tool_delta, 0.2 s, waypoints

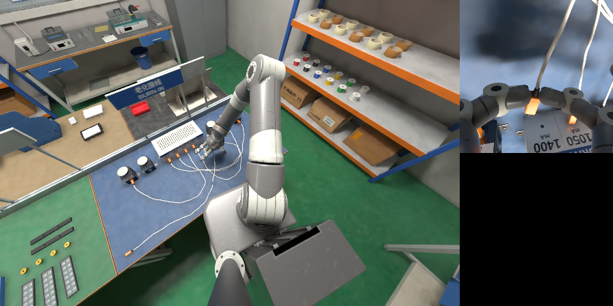R -123 915 557, -29 96 7, -81 -20 -55, 8, tips 0 -18 158, 30 95 176, 0 13 160, -30 108 171. Base. Camera 1783, 0 86 50, 100 0 0

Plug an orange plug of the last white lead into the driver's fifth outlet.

R459513527493502484492t500515491i500500500m500477486r500501499
